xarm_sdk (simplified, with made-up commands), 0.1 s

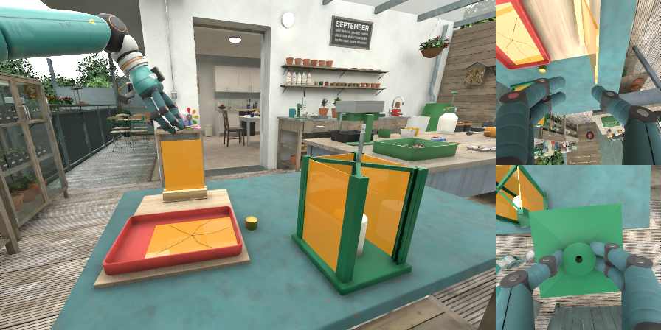R 628 -218 328, 22 25 -94, 75 -66 0, 31, tips 0 -25 145, 12 22 146, -12 24 147. L 584 470 228, 34 -40 -85, 85 51 10, 34, tips 0 26 145, 12 -25 146, -12 -24 146. Base. Head 29 16. Camera 190 45 278, 84 46 -28, 48 -88 0
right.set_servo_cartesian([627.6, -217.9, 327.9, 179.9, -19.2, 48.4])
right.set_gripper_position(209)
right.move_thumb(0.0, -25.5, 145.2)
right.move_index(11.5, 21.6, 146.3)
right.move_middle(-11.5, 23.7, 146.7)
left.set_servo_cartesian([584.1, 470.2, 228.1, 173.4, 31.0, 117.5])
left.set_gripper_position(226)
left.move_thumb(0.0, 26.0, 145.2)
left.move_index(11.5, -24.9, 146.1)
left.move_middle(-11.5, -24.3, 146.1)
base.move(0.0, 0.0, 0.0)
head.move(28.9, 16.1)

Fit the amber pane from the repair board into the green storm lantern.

right.set_servo_cartesian([627.1, -217.9, 328.6, 179.9, -19.3, 48.4])
right.set_gripper_position(110)
right.move_thumb(0.0, 0.2, 135.2)
right.move_index(11.5, 1.8, 139.4)
right.move_middle(-11.5, 1.8, 138.8)
left.set_servo_cartesian([608.9, 485.8, 231.3, 179.7, 34.0, 131.4])
left.set_gripper_position(229)
left.move_thumb(0.0, 26.2, 144.9)
left.move_index(11.5, -25.2, 146.2)
left.move_middle(-11.5, -24.7, 146.2)
base.move(-0.1, -0.2, 0.0)
